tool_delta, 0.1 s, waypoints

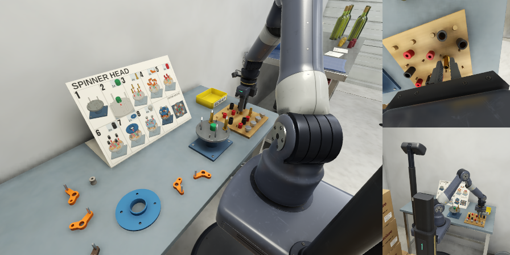R 260 466 798, 0 100 0, 64 0 77, 19. Base. Camera 1314, 2 60 80, 100 -3 0

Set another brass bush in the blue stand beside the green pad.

R500500500500500500481 B500500500
